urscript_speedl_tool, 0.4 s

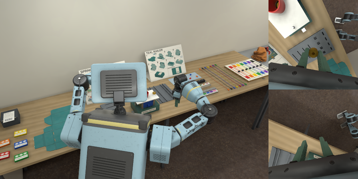R 306 1024 1247, 0 100 -1, -46 0 -89, 38. L -77 989 1306, -1 100 0, -36 -1 -93, 26. Base. Camera 2002, -1 58 81, 100 1 0

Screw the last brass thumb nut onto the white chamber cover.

speedl(in_tool([0.000, 0.000, 0.000, 0.00, 0.00, 0.00]), a=5) # right
rq_move(167) # right
speedl(in_tool([0.024, -0.046, -0.010, 0.00, 0.00, -0.27]), a=5) # left
rq_move(224) # left
set_base([0.000, -0.001, -0.001])
